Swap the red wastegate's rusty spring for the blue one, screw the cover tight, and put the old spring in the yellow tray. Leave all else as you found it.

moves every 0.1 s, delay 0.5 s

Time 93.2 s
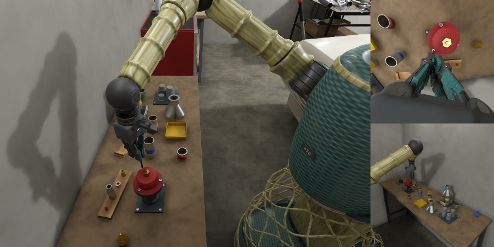C539 R460628373500600500465500406004e515531472

R504500494500447500500e494516504
R505500495500447500500e495515505
R506500496500447500500e495515505
R506500498499447499500e497513508
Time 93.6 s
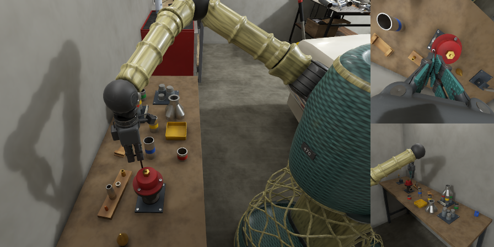C539 R460628370500600500543500410004e511538474

R506500499499447499500e497513507
R506500500499447500500e498513508
R507500501500447500500e498513508
R506500502500448500500e499511508
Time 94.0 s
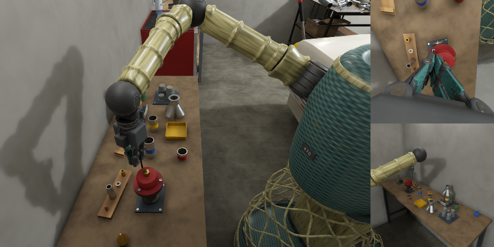C539 R462628368500600501595500468004e509545475

R505500503499447499500e499512509
R504500504499447499500e500513511
R503500505500448500500e500512510
R502500505500449500500e500511509
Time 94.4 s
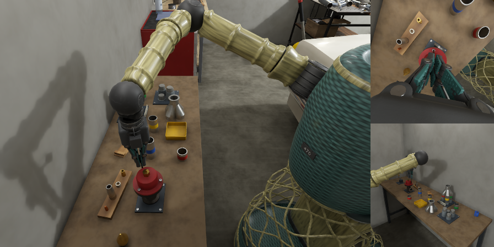C539 R465628368500600501589500545004e508550478

R500500505500449500500e500511508
R499500505500449500500e500511508
R499500505500455500500e500509506
R498500503499464500500e500507505
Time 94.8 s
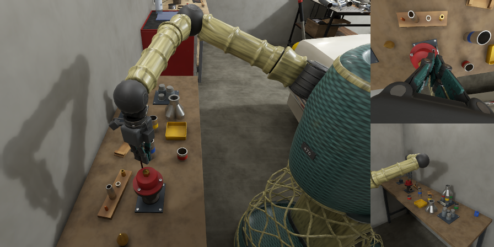C539 R467628370500600500531500595004e507555482

R499497502499477500500
R499493500
R500493498500505501500
R502496497500519501500e500497497
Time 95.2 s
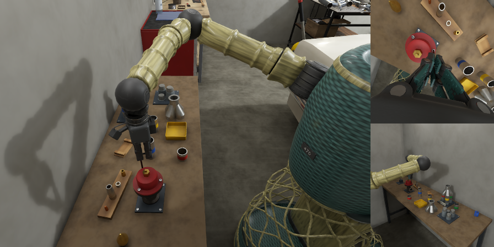C539 R467628373500600500459500591004e507559485

R502499496500532500500e500495496
R502500495500543500500e500491494
R501499494500550500500e500489493
R500500493500551500500e500489492
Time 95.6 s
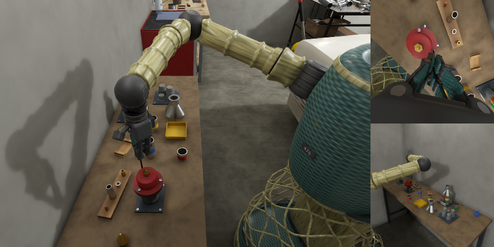C539 R466626373500600500445500583004e508559486

R499500493500551500500e500489491
R498500494500551500500e500489490
R497500495500551501500e501489492
R496499495500552501500e501488492
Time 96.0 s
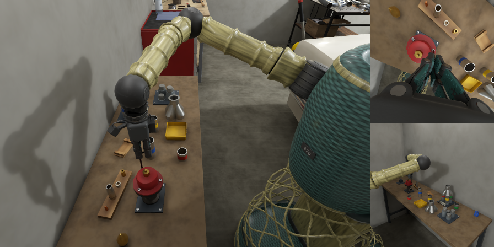C539 R467626372500600500502500600004e508556483

R495499496500554500500e502486492
R494500498500554500500e502487492
R493500499500553501500e502489494
R494500500500554501500e503488494
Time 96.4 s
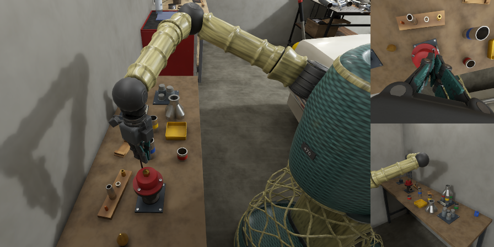C539 R466626369500600501571500571004e508551480

R494499501500554500500e504487495
R494499503500553500500e505486496
R495500504500554500500e505486496
R497500505500554501500e506485497
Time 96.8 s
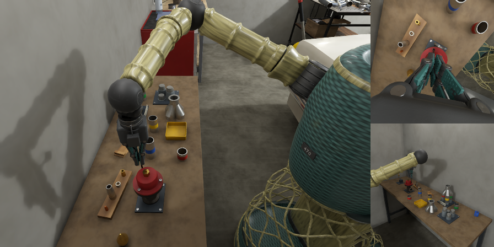C539 R463626368500600501600500498004e508546476

R498499506500554501500e507484497
R499499506500553500500e508484497
R500500506500553500500e508484497
R501500506500554500500e509482497
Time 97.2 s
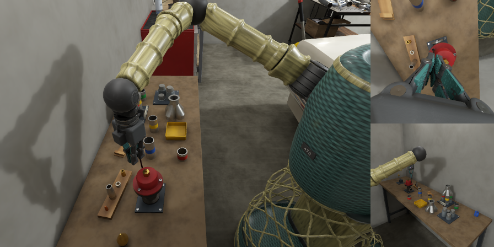C539 R461626369501600500567500426004e510540474

R502499506500554500500e510480496
R504499506500554500500e510480494
R505499505500554501500e511479492
R505500504501552500500e512478490
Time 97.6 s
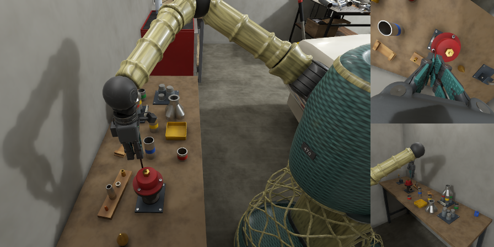C539 R460626372500600500492500400004e514533473

R505500502500547500500e510480489
R505500501500539500500e509483490
R504499501500526500500e507488493
R502499501500514500500e504494495
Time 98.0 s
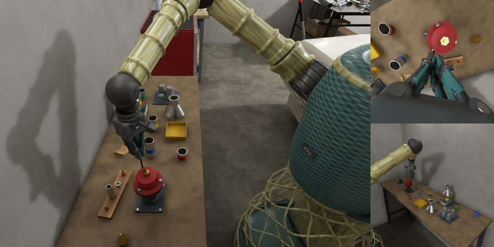C539 R461626374500600499422500437004e518524471

R500499500500506500500
hold
hold
R500501499
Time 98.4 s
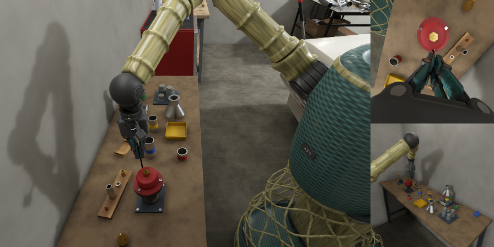C539 R463626375500600499401500490004e522517466

R500502499
R500504499501500500500
R500505500
R500504500
hold
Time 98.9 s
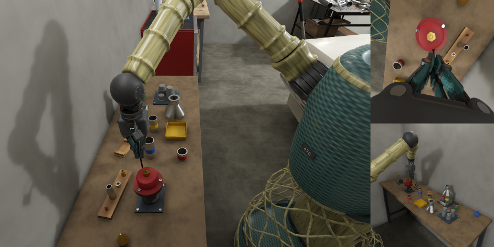C539 R463626375500600499400500495004e523516466

hold
R499501499500487500500e495508506
R497501499500472500500
R495501498500459500500e490520513
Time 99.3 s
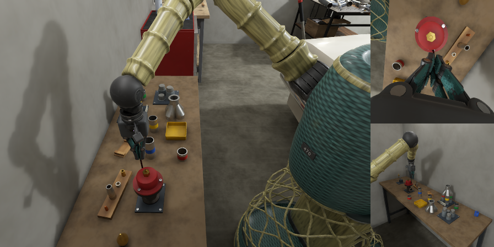C539 R463628375500600500400500495004e522516465

R495501497500450500500e488524513
R495500495500446500500e488524511
R496500494499447499500e489522509
R497500494499447499500e490521508
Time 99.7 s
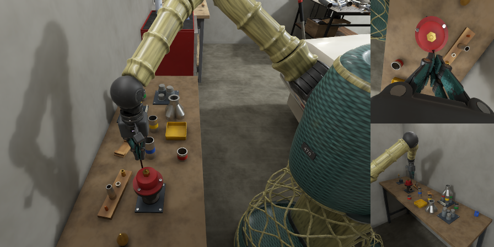C539 R463628375500600500402500482004e521519466

R498500493499447500500e490520507
R500500493499447500500e491519506
R501500493499446500500e492518505
R502500493500445500500e493518504
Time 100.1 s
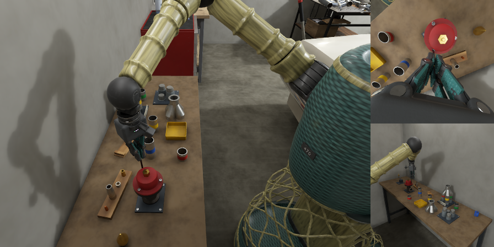C539 R461628374500600501432500427004e517526470

R503500493500445500500e493517504
R504500494499445500500e494516505
R505500495499446500500e496513506
R506500496499445500500e496515506
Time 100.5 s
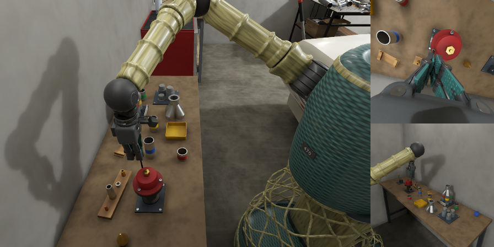C539 R460628371500600500505500400004e513535473

R507500498499446500500e496515507
R507500499499448500500e497514508
R506500501499447500500e498513508
R506500501500447499500e498513508
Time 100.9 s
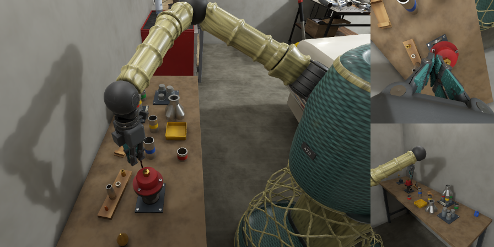C539 R461628369500600501577500436004e510542474

R505500503500447499500e498513507
R505500504499448500500e500511509
R504500505499448500500e500512510
R503500505500447500500e499513509
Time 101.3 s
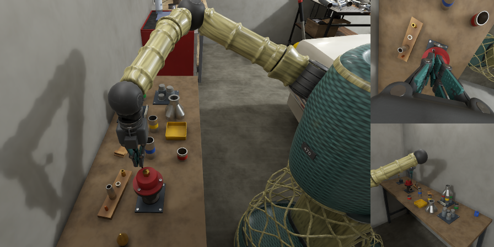C539 R464628368500600500598500522004e508549478

R501500505500447500500e500512509
R499500505500449500500e500511508
R498500505500452500500e500510507
R498500504500459500500e500508506
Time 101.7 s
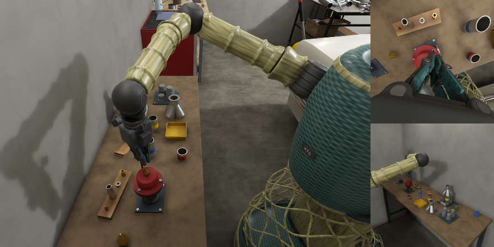C539 R467628370500600500553500585004e507554481

R498499503500470500500e501504505
R499495501499484501500
R500492499499498501500
R501493497500512501500
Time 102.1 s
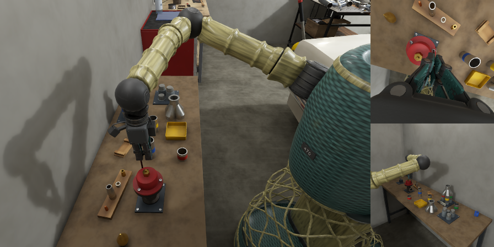C539 R467628372500600500487500599004e507558484

R502498497500525500500e500495497
R501500495500539500500
R501501495500547500500e500492494
R501500494500550500500e500492493
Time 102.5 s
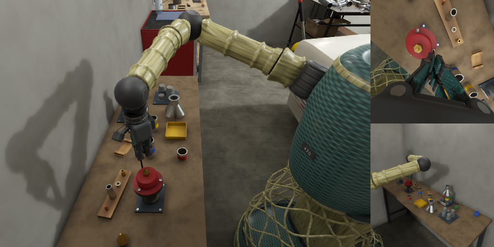C539 R467626374500600500445500583004e508559485

R500499493500551500500e500490492
R498499493500551500500e500488491
R497500494500551501500e501488492
R496500495500552501500e501488492
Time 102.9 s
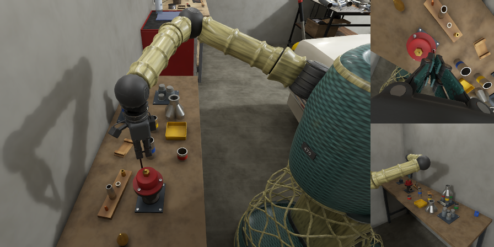C539 R467626372500600500486500599004e508556483

R495499496500553500500e501488492
R494500497500554500500e502488492
R494500498500554501500e503488493
R494500500500554500500e503487494
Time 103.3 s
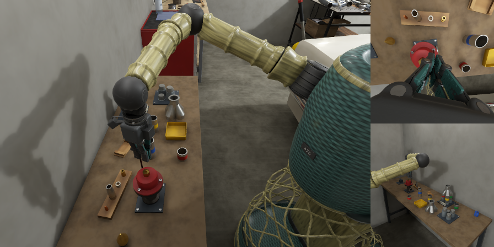C539 R467625370500600500551500586004e508552481

R494499501500554500500e504486495
R494499502500554501500e504486495
R495500504500553501500e505486496
R496499505500554500500e506485497
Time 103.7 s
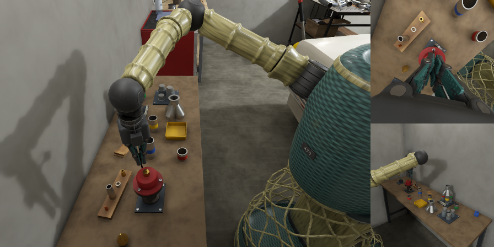C539 R464626368500600500599500514004e509546476

R498500505500554500500e507485496
R498499505500553501500e507484496
R499500506500553500500e508483497
R500499507500554500500e509482496
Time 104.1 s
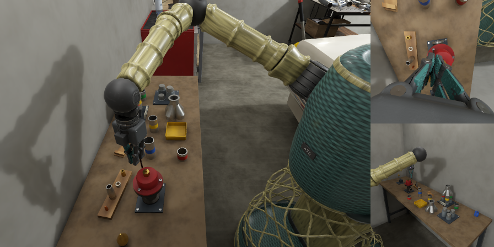C539 R461626369500600500578500438004e510540474

R502500507500554500500e510482496
R504500506500554500500e510480494
R505499505500553500500e511478492
R505499504501554501500e511478490
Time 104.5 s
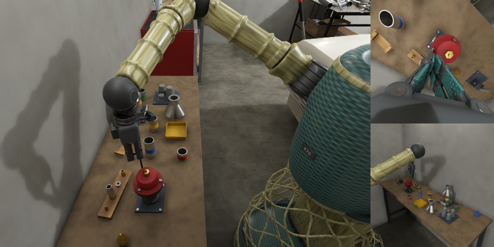C539 R460626371500600500509500400004e514533473

R505500503501550501500e511479489
R505500502500544500500e510480488
R504499501500532500500e508485491
R503499500500520500500
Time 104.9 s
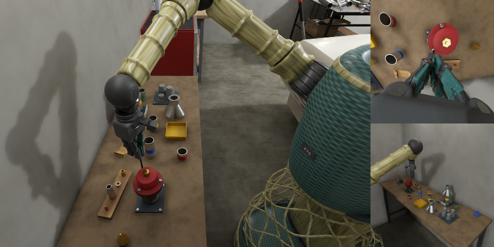C539 R461626374500600500434500425004e518524470

R501499500500511500500
R500500500
hold
hold
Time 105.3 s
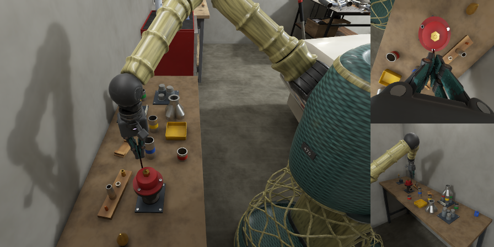C539 R463626375500600500401500485004e522516466

R501501499
R501502500
R501504500
R500505500
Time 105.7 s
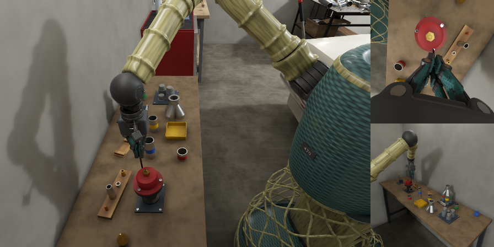C539 R463625375500600500400500499004e523515465

hold
hold
hold
R499501499500487500500e496509506
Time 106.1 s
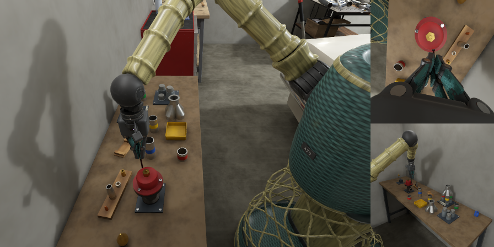C539 R464626375500600500400500499004e523515464

R497501499500472500500
R495501498500459499500e489520513
R494500497500450499500e487524514
R495500495499446499500e488524513
R496500495499446499500e489523511
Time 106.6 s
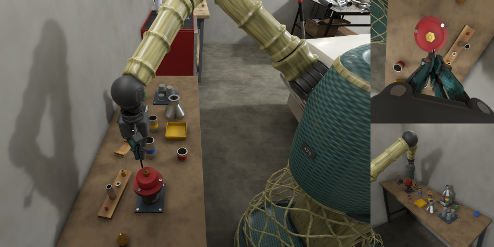C539 R463627375500600500400500497004e522516465

R497500494499446500500e489522509
R498500493499445500500e490522508
R499500492499445499500e490521505
R501500492500445499500e491519504
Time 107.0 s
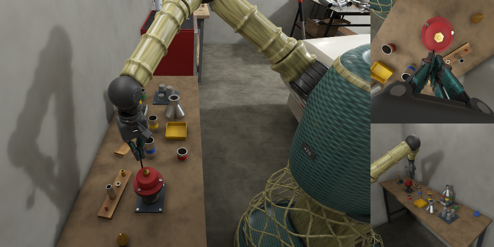C539 R461627374500600501423501437004e517525470

R502500493500445500500e493517505
R504500494499446500500e494516506
R504500495499446500500e494516505
R505500495499446500500e495515505
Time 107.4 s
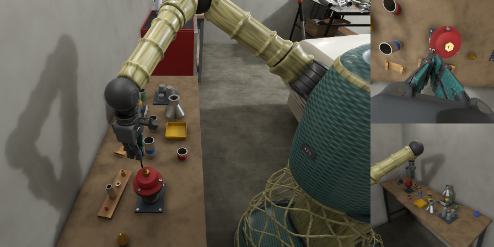C539 R460627372500600500494500400004e513534472

R506500496500445500500e496514506
R507500497499445500500e496515507
R506500499499446499500e497514508
R506500500499447499500e498513508
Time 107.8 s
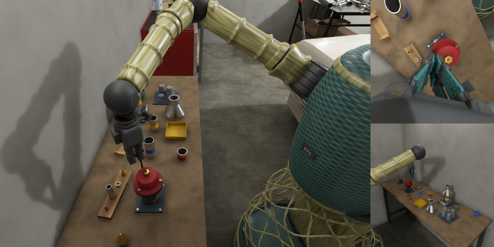C539 R461627369500600501569500427004e510541474

R506500501499448500500e498514509
R506500502499447500500e499512509
R505500503499447500500e500511510
R504500505500448500500e499513509
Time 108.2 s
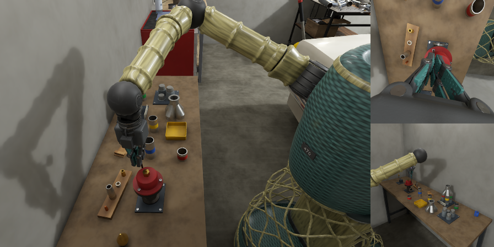C539 R464627368500600501600500501004e508547476

R503500505500449500500e499513509
R502500505500455499500e500510508
R501500504500465500500e500508506
R500499502500478500500
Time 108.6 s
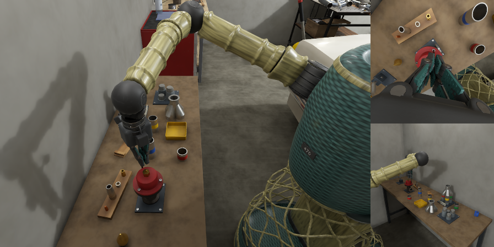C539 R466627369500600500569500572004e508552480

hold
R500500499
hold
hold
